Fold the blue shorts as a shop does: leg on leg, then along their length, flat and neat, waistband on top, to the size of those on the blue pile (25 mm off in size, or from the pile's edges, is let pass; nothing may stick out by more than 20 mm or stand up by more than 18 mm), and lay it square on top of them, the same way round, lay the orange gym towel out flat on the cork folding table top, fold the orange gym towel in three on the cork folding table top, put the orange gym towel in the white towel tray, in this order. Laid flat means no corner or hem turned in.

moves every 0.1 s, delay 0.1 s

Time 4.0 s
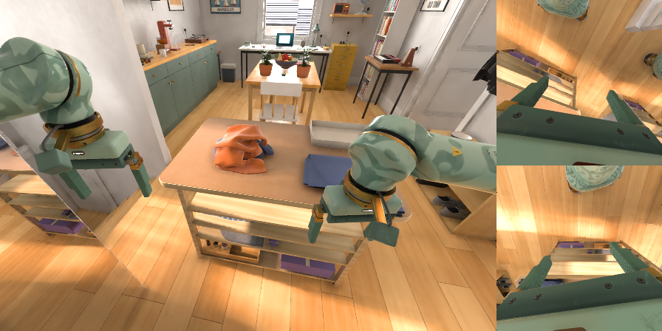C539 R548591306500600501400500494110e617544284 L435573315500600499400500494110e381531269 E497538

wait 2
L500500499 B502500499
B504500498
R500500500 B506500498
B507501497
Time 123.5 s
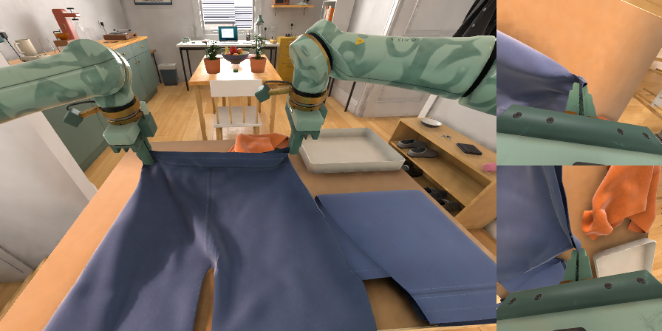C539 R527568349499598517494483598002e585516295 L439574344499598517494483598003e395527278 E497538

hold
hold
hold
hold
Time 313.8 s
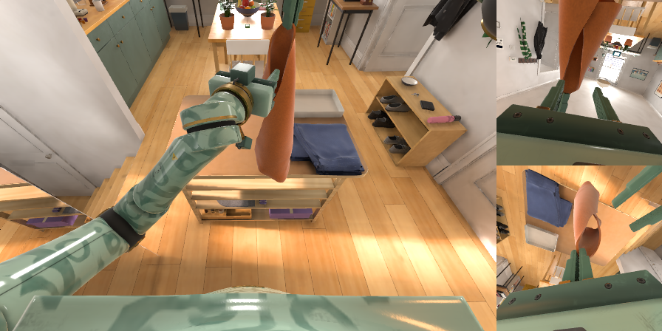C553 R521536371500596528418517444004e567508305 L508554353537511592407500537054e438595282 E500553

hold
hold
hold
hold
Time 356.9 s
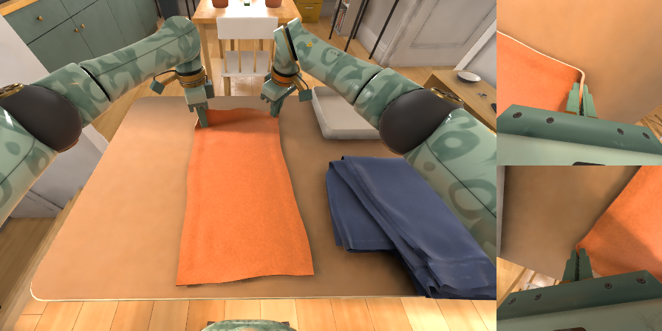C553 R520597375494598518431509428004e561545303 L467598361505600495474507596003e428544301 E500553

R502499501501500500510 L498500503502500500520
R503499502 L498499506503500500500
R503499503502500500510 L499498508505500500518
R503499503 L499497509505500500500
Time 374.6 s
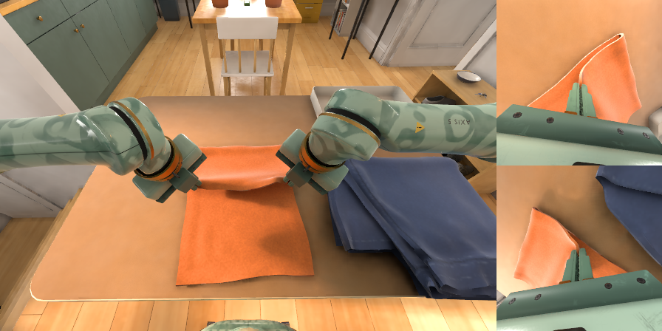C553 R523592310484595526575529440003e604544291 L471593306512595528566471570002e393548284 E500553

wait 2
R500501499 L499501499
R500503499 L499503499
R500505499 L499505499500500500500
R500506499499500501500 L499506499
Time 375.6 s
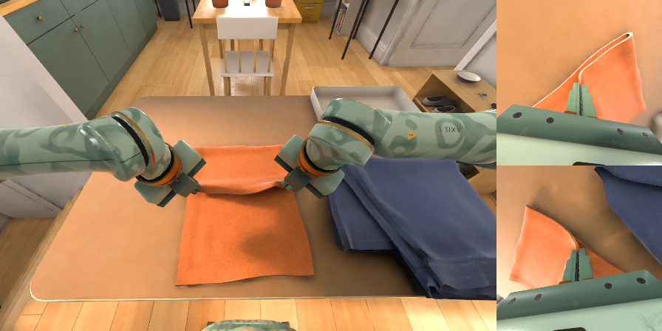C553 R523596309483595525574529440003e604547290 L470597305514595527565471570002e391551282 E500553

R501501499 L499502499500500500500
hold
hold
L500499500
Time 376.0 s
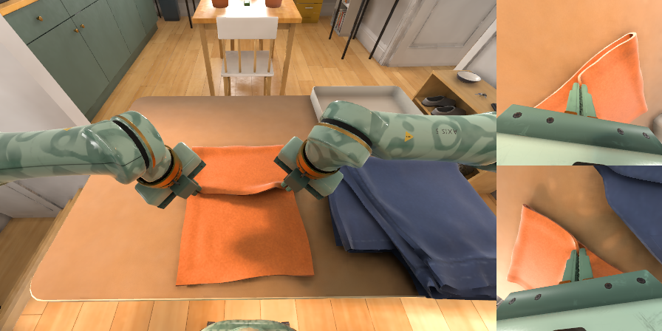C553 R523596309483596524574529440003e605547290 L470598305514595527565471570002e391552282 E500553

R501499499501500500510 L500499500500500500511
R502498498 L498498498
R503498496500500500509 L496498496500500500509
R503498496 L496498496
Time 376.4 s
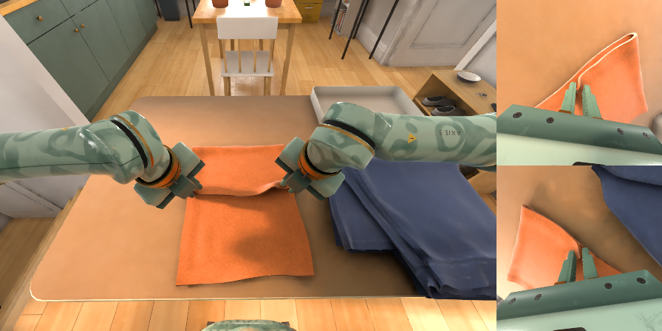C553 R523596309483595525574529440022e605547290 L469598305514595527565471570023e391551282 E500553

R504498496500500500509 L497498496500500500508
R504497496 L497497496
R504496496500500500504 L496496495500500500504
R504495497 L496495495
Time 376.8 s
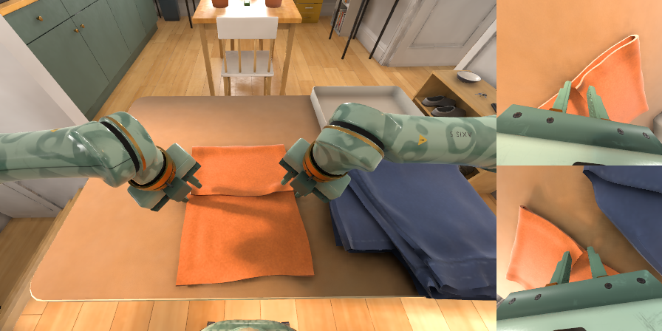C553 R525595307483595524574529440035e607547289 L468597303514595527565471570035e389551281 E500553

R504494496 L497494495
R505491495 L496491495
R506488495 L495488495
R505484495 L495485494
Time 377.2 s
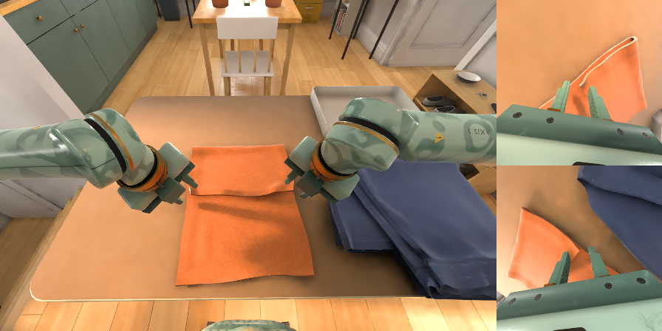C553 R527592305483595524574529440035e609545288 L466593301514595527565471570035e387548279 E500553

R504482495 L495482495500500501503
R505480496 L495480495
R505479497 L496479495
R503480497 L497480496
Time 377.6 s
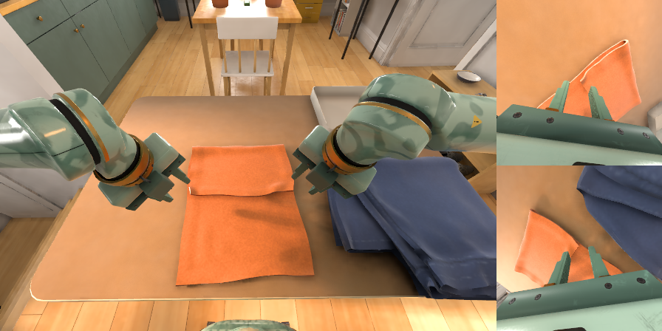C553 R529584304482595525574529440035e611541287 L464585299514595527565471570038e386542279 E500553

R502483497 L498484498
R501491498 L499491499
R501497499
hold
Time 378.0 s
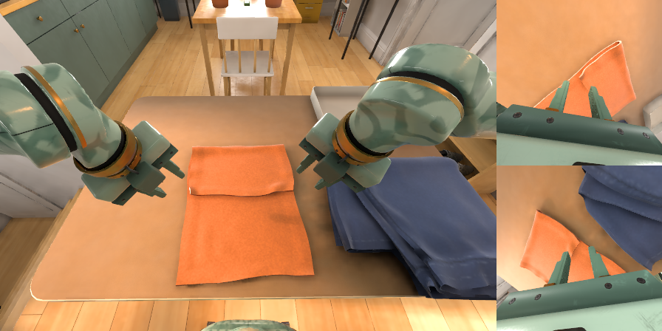C553 R530578303483595525574529440035e611537286 L463580298514595527565471570038e385537278 E500553

hold
L500499499
hold
B496500500
B483501500
B469502500
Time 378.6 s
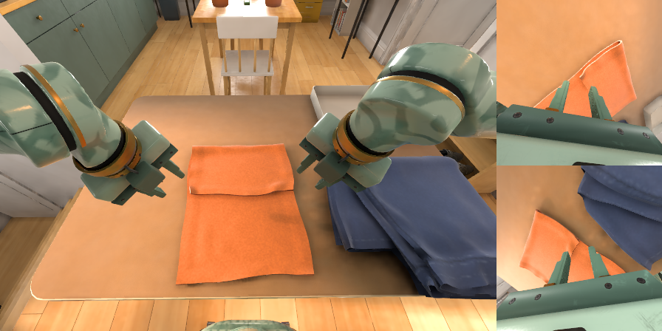C553 R530579303483595524574529440035e612537286 L463580298514596526565471570038e385537278 E500553

B461503500
B463503501
B475502501
R500501502
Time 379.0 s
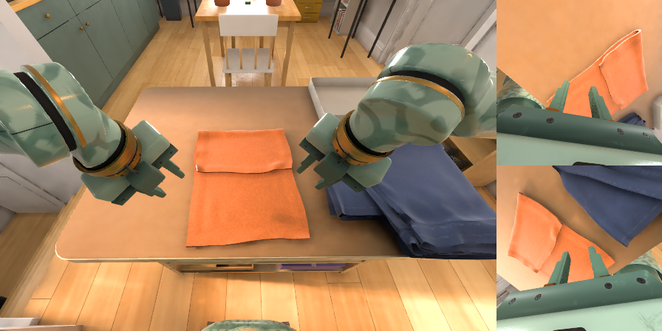C553 R530578303483595525574529440035e612537289 L463580298514595527565471570038e385537281 E500553

hold
hold
hold
hold
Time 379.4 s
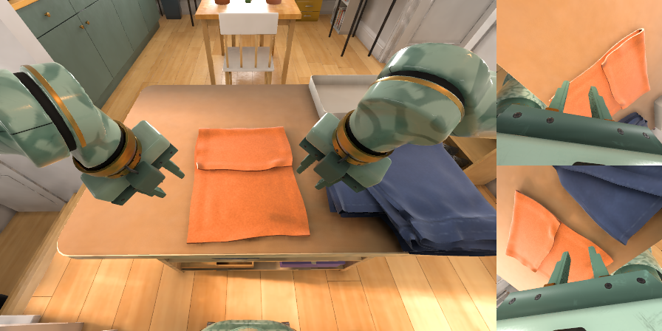C553 R530578303483595524574529440035e611537286 L463580298514595527565471570038e385537278 E500553

hold
R499500497498500500500 L503501496497500500500
R499501492495500499500 L506502491494500499500
R498503487491500499500 L509504486490501499500
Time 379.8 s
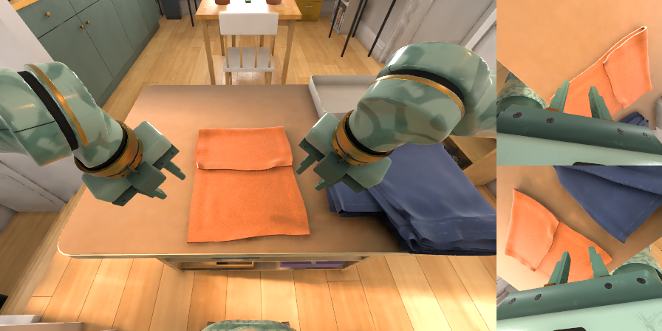C553 R530578302483596522574527439035e611537287 L464580297514596524565473571038e385537279 E500553

R497506483488500499500 L511507482487501498500
R498509480486500498500 L512510479485501498500
R498512479486500498500 L511513477484501498500
R499514479488500499500 L510515477486501498500
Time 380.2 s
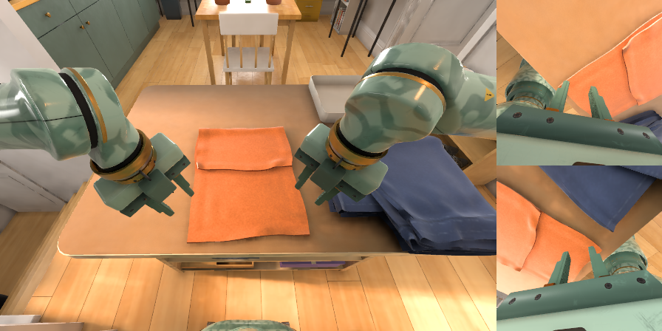C553 R529582294485599504575514435035e609539288 L469584289517599504566486574038e388538282 E500553

R500515479490500499500 L509516478489501498500
R500517481 L507517480493500499500
R500518483 L505517483
R500515487 L504514488
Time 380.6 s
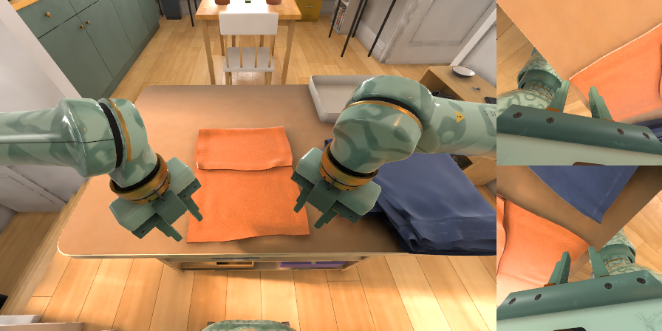C553 R529589286487599493575505434035e608545288 L473591280519598490566495575038e391544283 E500553

R500510492 L502509493
R500505496 L500505496
hold
hold
